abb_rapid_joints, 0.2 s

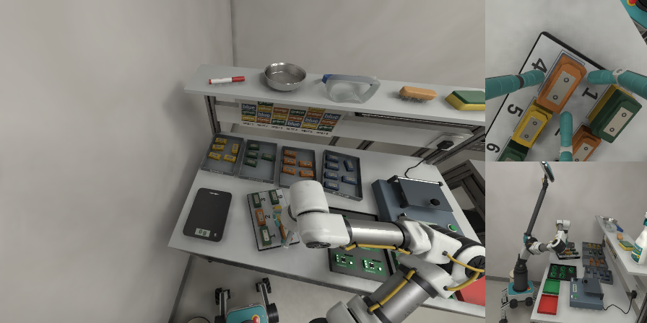R joints 153 58 -91 133 136 -101 -13, 416 -198 78, -5 -1 -100, -4 100 -1, 54, tips 0 -34 200, 29 17 200, -29 17 200. Torso joints 142. Base. Camera 311 -19 738, 56 -9 -82, -16 -99 0
MoveAbsJ [153.1,58.1,-91.4,132.9,136.3,-101.4,-13.1], vmax, fine, tool0;
g_MoveTo 54.4;
Set_thumb [0.0,-34.1,199.7];
Set_index [28.7,17.5,199.6];
Set_middle [-28.6,16.7,199.6];
Set_torso [141.6];
Set_base [0.0,0.0,0.0];

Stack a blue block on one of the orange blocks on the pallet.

MoveAbsJ [153.2,58.8,-89.9,128.4,136.4,-106.5,-20.9], vmax, fine, tool0;
g_MoveTo 54.6;
Set_thumb [0.0,-34.2,199.7];
Set_index [28.7,17.7,199.8];
Set_middle [-29.2,16.7,199.6];
Set_base [-0.1,0.0,0.0];
